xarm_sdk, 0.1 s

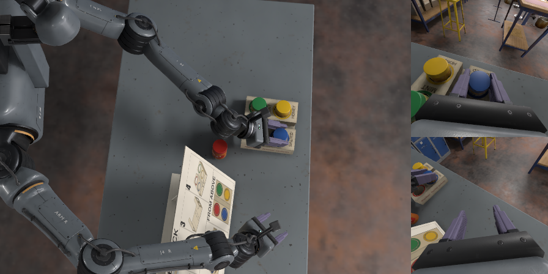R 710 -359 116, 56 44 -71, 62 -79 0, 60. L 764 -67 58, 84 0 -54, 1 -100 0, 43. Base. Camera 460 -774 1965, 4 35 -94, 100 -4 2
right.set_servo_cartesian([709.9, -358.9, 115.6, 179.7, -45.0, 38.4])
right.set_gripper_position(543)
left.set_servo_cartesian([763.9, -67.5, 58.5, 179.7, -57.3, 0.7])
left.set_gripper_position(385)
base.move(0.0, 0.0, 0.0)

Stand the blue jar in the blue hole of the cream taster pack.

right.set_servo_cartesian([709.9, -358.9, 115.5, 179.7, -45.0, 38.4])
left.set_servo_cartesian([763.9, -67.5, 57.5, 180.5, -57.1, 0.0])
left.set_gripper_position(538)
base.move(0.0, 0.1, 0.0)
